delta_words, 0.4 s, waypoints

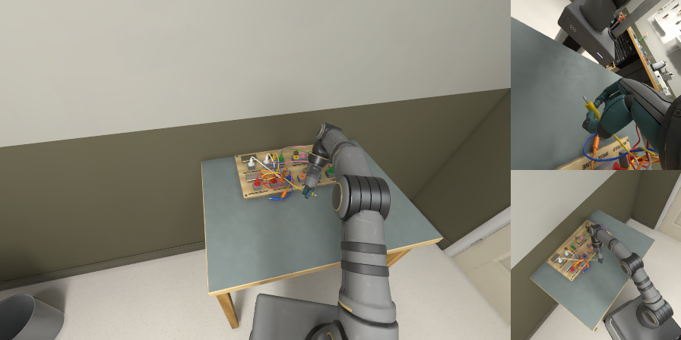R 182 581 453, -6 100 3, -48 0 -88, 3, tips 16 25 91, 16 45 92, 5 37 52. Base. Camera 654, 0 71 70, 100 0 0

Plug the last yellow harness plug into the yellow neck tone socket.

R right 18 down 6 near 7 tipnear 3 ccw 6 tipright 7 close 3t501505498i501495497m500500500 B500500500
